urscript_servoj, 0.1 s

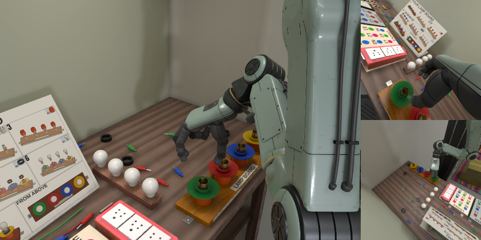R joints 71 -32 144 37 -99 -66, 252 -108 1000, 1 0 -100, 100 9 1, 67, tips 19 13 149, 31 99 150, 8 99 150, -13 48 80. Torso joints 787. Base. Camera 104 496 1447, 28 -83 -48, -95 -33 1
servoj([1.2362, -0.5563, 2.5105, 0.6455, -1.7281, -1.1482])
rq_move(106)
set_thumb([0.019, 0.013, 0.149])
set_index([0.031, 0.099, 0.150])
set_middle([0.008, 0.099, 0.150])
set_ring([-0.013, 0.048, 0.080])
set_torso([0.787])
set_base([0.000, 0.000, 0.0000])

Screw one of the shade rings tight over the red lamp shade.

servoj([1.1544, -0.4032, 2.4363, 0.6348, -1.7553, -1.0536])
rq_move(127)
set_thumb([0.019, 0.016, 0.149])
set_index([0.031, 0.095, 0.150])
set_middle([0.008, 0.094, 0.150])
set_base([0.000, 0.000, 0.0001])
